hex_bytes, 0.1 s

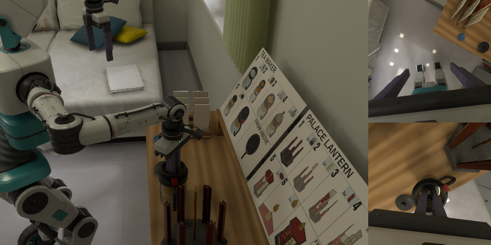R -33 816 896, -1 100 0, -55 0 -84, 13. L -333 585 1368, 0 100 0, 65 0 -76, 128. Base. Camera 926, 0 56 83, 100 0 0

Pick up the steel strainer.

8017FF849800800800FFD800800800800800800000800800800
